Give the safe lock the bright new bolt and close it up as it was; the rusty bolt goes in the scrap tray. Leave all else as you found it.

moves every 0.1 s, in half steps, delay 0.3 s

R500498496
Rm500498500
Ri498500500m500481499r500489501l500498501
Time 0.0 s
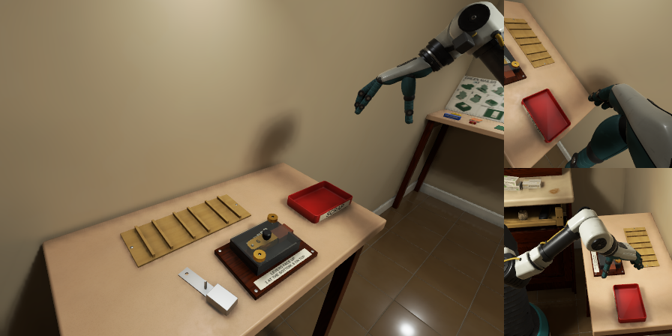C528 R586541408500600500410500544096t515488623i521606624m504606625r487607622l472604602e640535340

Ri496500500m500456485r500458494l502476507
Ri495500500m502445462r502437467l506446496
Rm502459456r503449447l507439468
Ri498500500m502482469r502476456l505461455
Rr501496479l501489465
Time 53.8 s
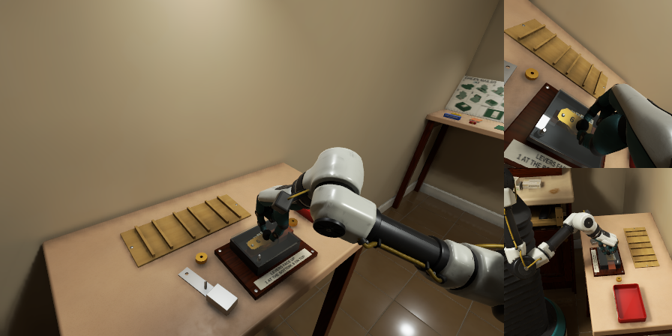C528 R518598358498600502436497577005t515532624i515562625m507543571r490540562l479539556e607574309

R497468498m500500497l500500498
R497464498m500500497r500501497
R498462506
R500458519t501508498m500500497l500501499
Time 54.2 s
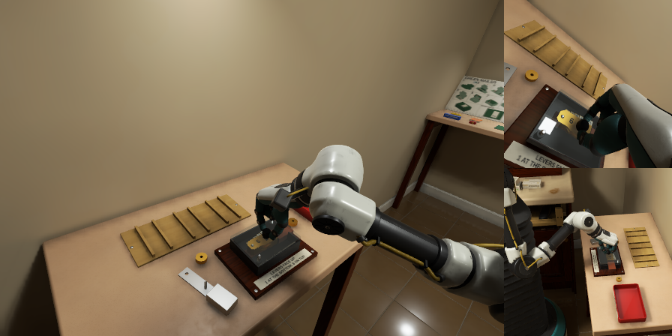C528 R518595358498600502436497577005t515532624i515562625m507544567r490540559l479540553e606574311

R502460544
R503468573m500501498r499501499l500501499
R504478600
R505488613
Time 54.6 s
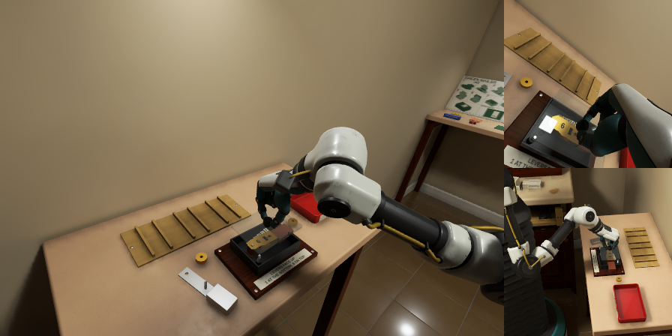C528 R518588362498600502436497577005t515532624i515562625m507544564r490541557l479540552e607569320

R507494619r500501499l500501499
R506500620
R505510618
R506526616
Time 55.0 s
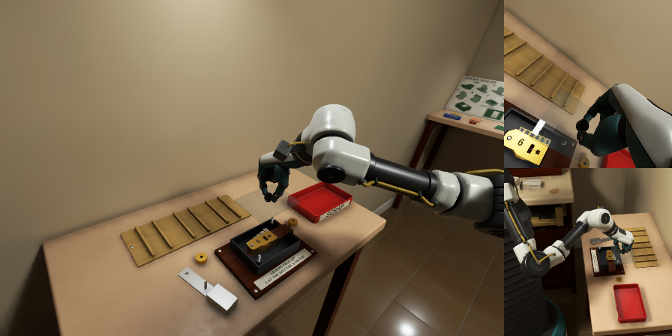C528 R519586383498600502436497577006t515532624i515562625m507545563r490542556l478541551e612552337

R504548600
R504568581
R502578552
R501572524
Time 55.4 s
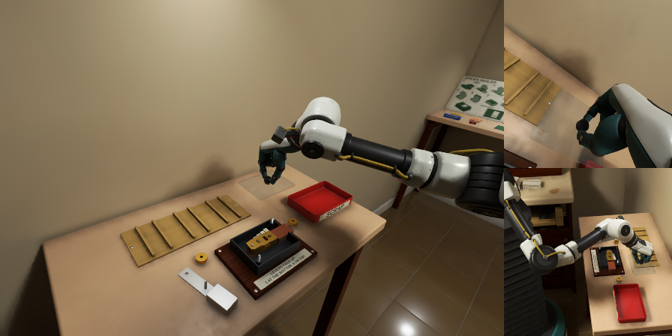C528 R520591406498600501436497577006t515532624i515562625m507545563r490543556l478542551e604551341

R498556506
R499538497
R499520497
hold
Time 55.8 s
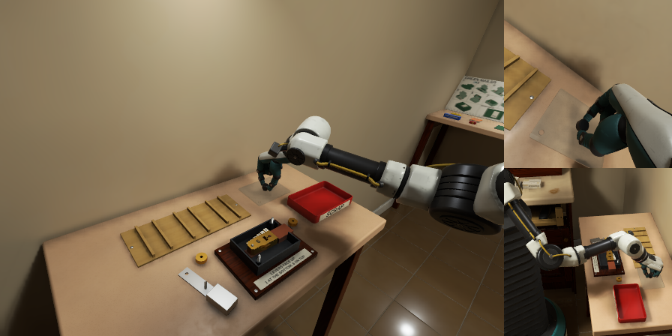C528 R521605414498600501436497577006t515532624i515562625m507545563r490543556l478542551e595557337

hold
R500496496501502498500
hold
hold
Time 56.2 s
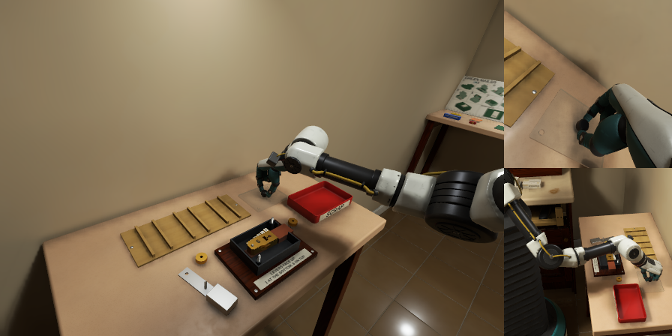C528 R521608414498600502436497577006t515532624i515562625m507545563r490543556l478542551e594558336

Rt501506498i501494498
Rt500502500i500498500
R501496498t500499500i500501500
R501494498t500497500i500503500
R501482498t500495500i500505500
R500468496t500489500i500510500m500501503r500500503l500498504
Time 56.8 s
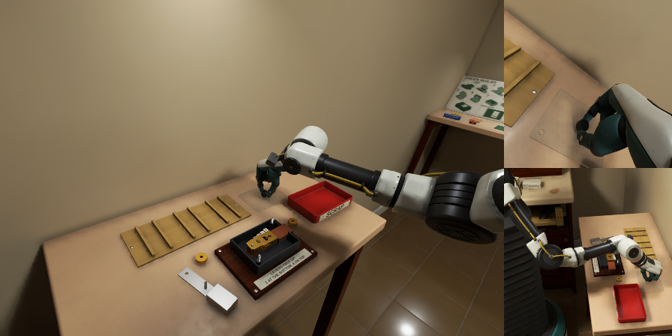C528 R521608414498600502437497578007t515532624i515563625m507545563r490543556l478542551e594558336

R501446487t500491500i500508500m500500506r500499504l500499503
R501434472r500498507l501498506
R504430446501500498500m499500506r500499504l501499503
R506440418m499499505r500501504l500500502
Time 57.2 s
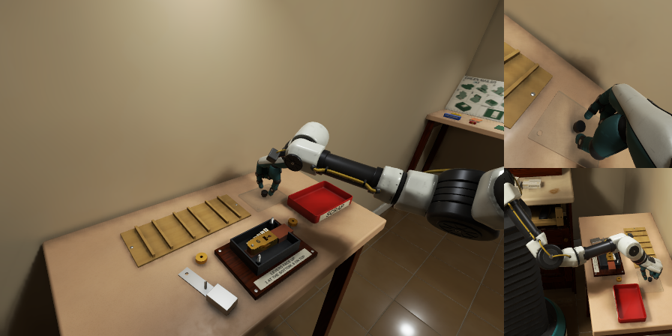C528 R521603413498600502437497578021t515522624i515572625m507545566r490542558l478540553e596556337

R507456397503500495500m500499505r500500502l500500502
R506472387504500493500m500500502r500500502
R507488383504500493500m500500501
R505498382504498493500r500499501l501500502
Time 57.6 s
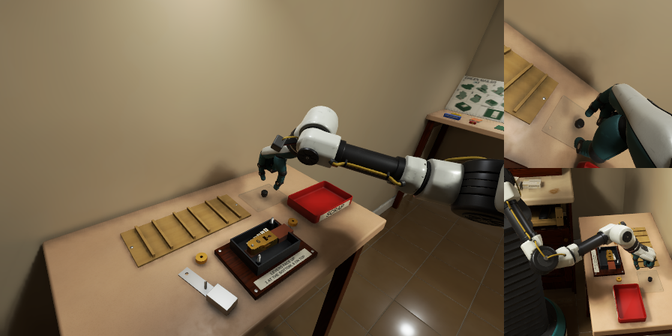C528 R522592400500600504437497578023t515521624i515574625m506544573r490542564l478540557e608551339

R506508385504500493500r500499501
R506516392503500492500
R504530412500500496500r500500501
R501540439
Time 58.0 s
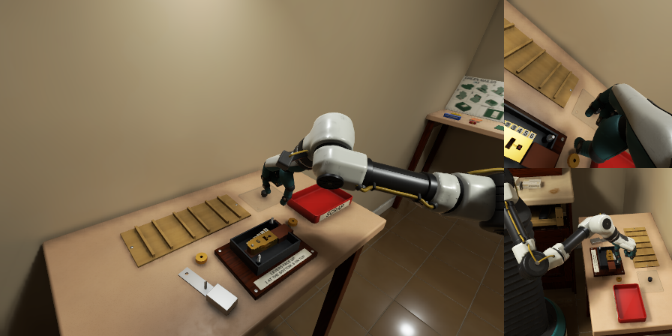C528 R524591378504600508437496577023t515521624i515574625m506544574r490541565l479539559e613558331

R500540467
R500534486
R499518497
hold
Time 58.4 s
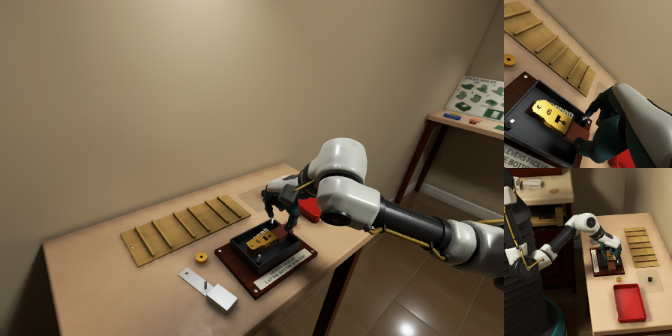C528 R525598365506599508437497577023t515520624i515574625m506544574r490540566l479539560e611570315

hold
hold
hold
hold
R496496500
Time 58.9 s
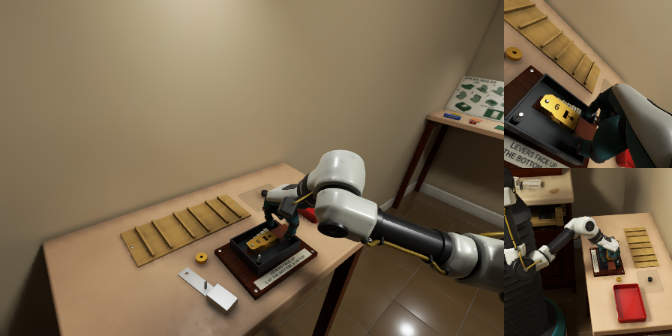C528 R525600365506599508437497577023t515521624i515574625m506544574r490540566l479539560e611571314

hold
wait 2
R497508498
R497518498
R499526497
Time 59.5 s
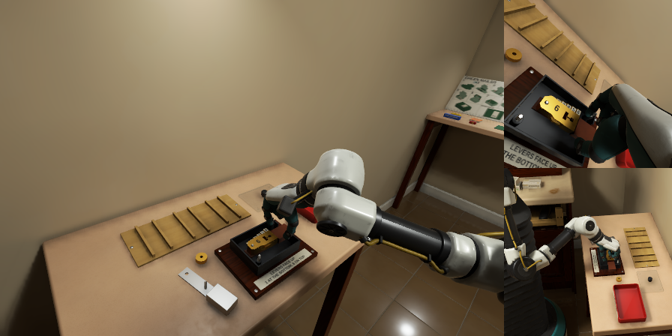C528 R525600365506599508437497577023t515521624i515574625m506544574r490540566l479539560e611571314

R499524497
R499514497
R498504499
hold
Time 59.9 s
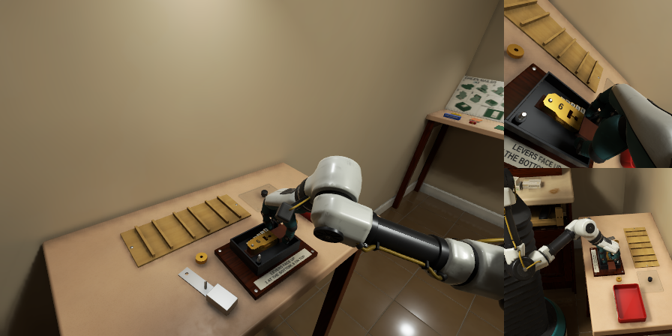C528 R525605365506599508436497577023t515521624i515574625m506544574r490540566l479539560e610572311

hold
hold
Rt500504500i499496500
hold
Ri500495500
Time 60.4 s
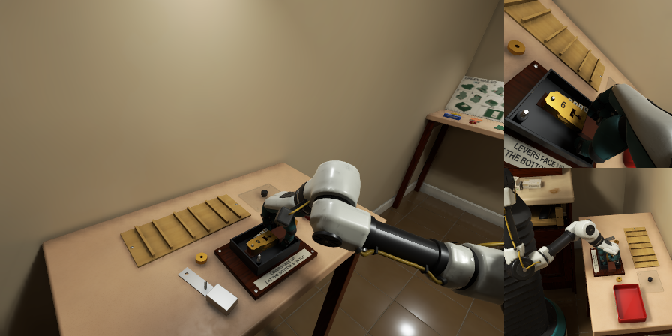C528 R525605365506599508437497577023t515521624i515574625m506544574r490540566l479539560e610573310

Rt500503501i501500500
hold
Rt500504500i500501500
Rt500505500
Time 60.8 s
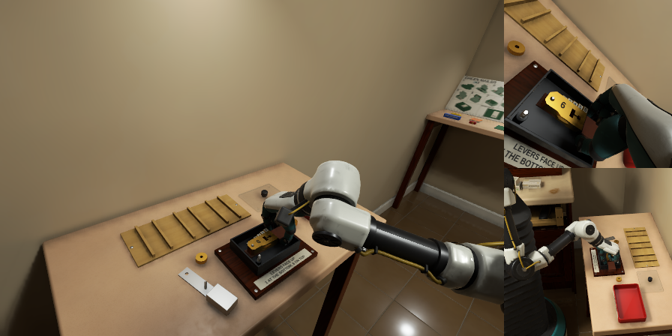C528 R524605365506599508436497577018t515525624i515572626m506544574r490540566l479539560e610573310

Rt500506500
Rt501509498i501490498
Rt503527489i504470490m500500498r500500497l500500498
Rt505542477i507455478m500500497
Rt506546473i508452474m500500497r500500497l501500497
